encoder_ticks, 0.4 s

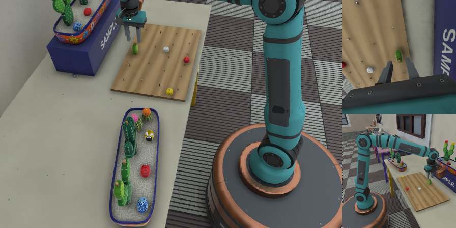R joints 25 12 96 0 71 67, 706 -296 851, 0 0 -100, 100 -2 0, 35. Camera 375 655 1583, 11 -61 -78, -98 -18 0
2328,2190,3142,2044,2858,2809,35

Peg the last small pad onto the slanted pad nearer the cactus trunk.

2329,2197,3169,2048,2821,2812,35
